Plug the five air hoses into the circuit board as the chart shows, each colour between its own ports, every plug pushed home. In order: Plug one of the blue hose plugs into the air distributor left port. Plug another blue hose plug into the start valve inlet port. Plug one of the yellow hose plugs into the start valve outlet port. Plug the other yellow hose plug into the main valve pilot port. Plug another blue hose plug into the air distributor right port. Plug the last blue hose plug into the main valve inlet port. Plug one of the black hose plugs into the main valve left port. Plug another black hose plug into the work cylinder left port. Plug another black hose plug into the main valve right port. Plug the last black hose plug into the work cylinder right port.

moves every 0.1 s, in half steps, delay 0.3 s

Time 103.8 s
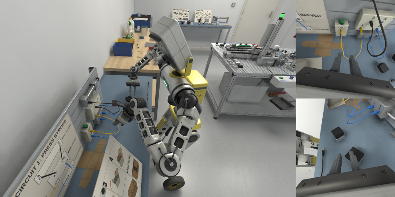C539 R479687495498563422400501504024e533614570 L459654390441579518529500596024e524641323

R576528471496500501500
R543528468
R520520474
R506510489
hold
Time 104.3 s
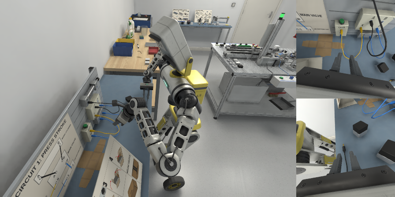C539 R503693489496559419400500505024e543611569 L459654390441579518529500596024e524641323

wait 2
R500500500
R499502496
R496516477
R496532459
R496534456
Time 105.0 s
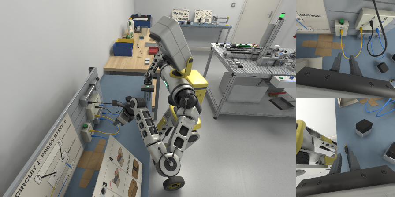C539 R504695488496559419400500504024e540611569 L459654390441579518529500596024e524641323

R497528463
R498522473
R500516482
R499508490
hold
